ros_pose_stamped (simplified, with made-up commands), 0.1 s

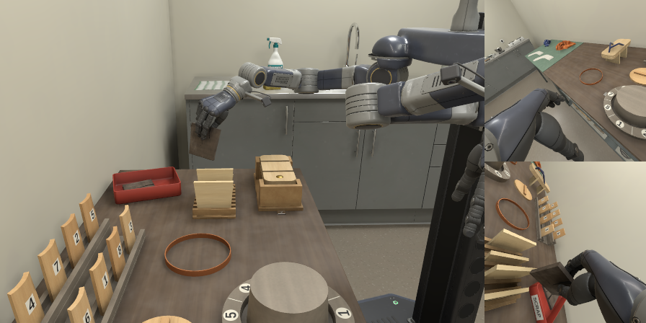R 655 -270 183, 44 -16 -89, 74 62 25, 5, tips 15 36 124, 23 56 125, 6 56 126, -10 42 56, -22 42 51. L 404 435 250, 22 -14 -97, -57 -82 -1, 96, tips 15 12 123, 21 -106 124, 4 -106 125, -13 -107 122, -28 -104 102. Base. Camera 866 823 525, -27 -89 -36, -96 29 0
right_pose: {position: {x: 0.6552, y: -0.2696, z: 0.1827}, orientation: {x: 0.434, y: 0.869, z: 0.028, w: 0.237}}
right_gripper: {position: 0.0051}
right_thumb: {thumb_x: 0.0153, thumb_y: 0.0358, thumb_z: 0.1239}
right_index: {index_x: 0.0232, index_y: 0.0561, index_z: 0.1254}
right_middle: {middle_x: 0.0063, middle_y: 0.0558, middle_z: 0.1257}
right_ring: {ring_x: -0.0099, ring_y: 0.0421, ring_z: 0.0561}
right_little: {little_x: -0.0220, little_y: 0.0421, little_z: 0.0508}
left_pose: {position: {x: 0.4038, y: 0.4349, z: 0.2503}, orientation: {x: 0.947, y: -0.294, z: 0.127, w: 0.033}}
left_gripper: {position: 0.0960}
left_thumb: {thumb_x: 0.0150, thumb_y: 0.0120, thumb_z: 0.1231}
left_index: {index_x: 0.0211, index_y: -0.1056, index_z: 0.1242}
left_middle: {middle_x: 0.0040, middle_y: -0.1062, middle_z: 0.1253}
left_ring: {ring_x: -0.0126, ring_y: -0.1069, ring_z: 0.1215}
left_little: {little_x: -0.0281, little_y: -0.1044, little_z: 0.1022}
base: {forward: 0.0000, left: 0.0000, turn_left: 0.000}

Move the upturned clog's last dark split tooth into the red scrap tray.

right_pose: {position: {x: 0.6999, y: -0.2900, z: 0.1770}, orientation: {x: 0.498, y: 0.830, z: 0.039, w: 0.250}}
right_gripper: {position: 0.0000}
right_thumb: {thumb_x: 0.0163, thumb_y: 0.0489, thumb_z: 0.1193}
right_index: {index_x: 0.0222, index_y: 0.0488, index_z: 0.1227}
right_middle: {middle_x: 0.0057, middle_y: 0.0483, middle_z: 0.1219}
right_ring: {ring_x: -0.0099, ring_y: 0.0422, ring_z: 0.0560}
right_little: {little_x: -0.0216, little_y: 0.0422, little_z: 0.0506}
left_pose: {position: {x: 0.4039, y: 0.4349, z: 0.2501}, orientation: {x: 0.947, y: -0.295, z: 0.127, w: 0.033}}
